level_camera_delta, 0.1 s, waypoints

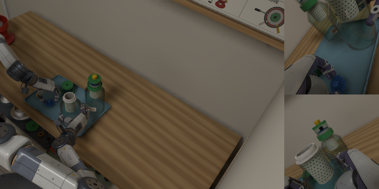R -208 1020 839, -47 32 82, 85 -9 52, 90, tips 15 -3 124, 21 104 125, 4 99 126, -12 96 122, -28 97 106. L -335 1075 945, 0 100 1, -95 0 -31, 33, tips 15 -23 125, 23 -71 126, 7 -70 126, -10 -40 66, -22 -39 60. Base. Camera 1111, 8 72 69, 99 -11 0

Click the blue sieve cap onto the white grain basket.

R501499499499500499485t500520501i500494502m500493500r500498500l500502499 L500506500500499499499t500500500i500503500m500501500r500500499l500499499 B500500500
